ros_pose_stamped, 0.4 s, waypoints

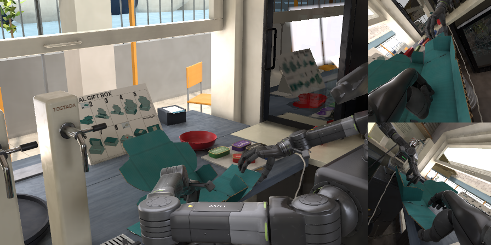R 518 -221 58, 28 48 -83, 42 72 56, 69, tips 16 4 124, 21 88 126, 4 88 125, -12 88 122, -28 90 109. L 541 50 15, 10 -17 -98, -46 86 -19, 0, tips 21 -44 80, 17 -49 125, 6 -43 75, -10 -40 66, -22 -39 60. Base. Camera -378 930 729, 70 -64 -31, -68 -73 -2
right_pose: {position: {x: 0.5176, y: -0.2212, z: 0.0579}, orientation: {x: 0.251, y: 0.923, z: 0.282, w: 0.075}}
right_gripper: {position: 0.0687}
right_thumb: {thumb_x: 0.0164, thumb_y: 0.0041, thumb_z: 0.1242}
right_index: {index_x: 0.0208, index_y: 0.0876, index_z: 0.1255}
right_middle: {middle_x: 0.0039, middle_y: 0.0881, middle_z: 0.1252}
right_ring: {ring_x: -0.0120, ring_y: 0.0883, ring_z: 0.1216}
right_little: {little_x: -0.0276, little_y: 0.0899, little_z: 0.1087}
left_pose: {position: {x: 0.5408, y: 0.0505, z: 0.0153}, orientation: {x: -0.243, y: 0.965, z: -0.093, w: 0.029}}
left_gripper: {position: 0.0000}
left_thumb: {thumb_x: 0.0208, thumb_y: -0.0442, thumb_z: 0.0804}
left_index: {index_x: 0.0170, index_y: -0.0486, index_z: 0.1248}
left_middle: {middle_x: 0.0059, middle_y: -0.0435, middle_z: 0.0746}
left_ring: {ring_x: -0.0101, ring_y: -0.0401, ring_z: 0.0665}
left_little: {little_x: -0.0225, little_y: -0.0386, little_z: 0.0597}
base: {forward: 0.0000, left: 0.0000, turn_left: 0.000}

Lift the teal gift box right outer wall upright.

right_pose: {position: {x: 0.5234, y: -0.1773, z: 0.1198}, orientation: {x: 0.255, y: 0.942, z: 0.208, w: 0.059}}
right_gripper: {position: 0.0641}
right_thumb: {thumb_x: 0.0130, thumb_y: 0.0097, thumb_z: 0.1241}
right_index: {index_x: 0.0208, index_y: 0.0869, index_z: 0.1255}
right_middle: {middle_x: 0.0038, middle_y: 0.0887, middle_z: 0.1251}
right_ring: {ring_x: -0.0121, ring_y: 0.0884, ring_z: 0.1217}
right_little: {little_x: -0.0274, little_y: 0.0902, little_z: 0.1085}
left_pose: {position: {x: 0.5374, y: 0.0516, z: -0.0005}, orientation: {x: -0.240, y: 0.967, z: -0.083, w: 0.022}}
left_thumb: {thumb_x: 0.0215, thumb_y: -0.0439, thumb_z: 0.0802}
left_index: {index_x: 0.0159, index_y: -0.0524, index_z: 0.1259}
left_middle: {middle_x: 0.0057, middle_y: -0.0438, middle_z: 0.0746}
left_ring: {ring_x: -0.0102, ring_y: -0.0403, ring_z: 0.0657}
left_little: {little_x: -0.0223, little_y: -0.0383, little_z: 0.0594}
base: {forward: 0.0001, left: -0.0001, turn_left: 0.000}
